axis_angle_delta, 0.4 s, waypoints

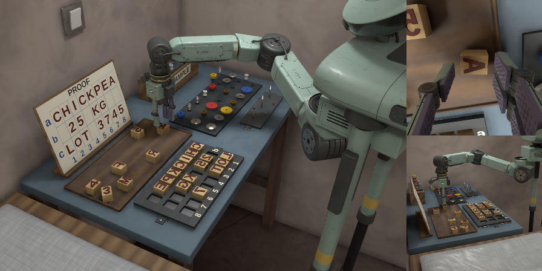R 762 108 65, -1 0 -100, 7 -100 0, 46. Base. Camera -145 913 852, 54 -61 -58, -74 -68 2

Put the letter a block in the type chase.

position: 0.0 -0.1 -0.3; rotation: -0.15 -0.86 0.49 0.4
base: 0.0 0.0 0.0
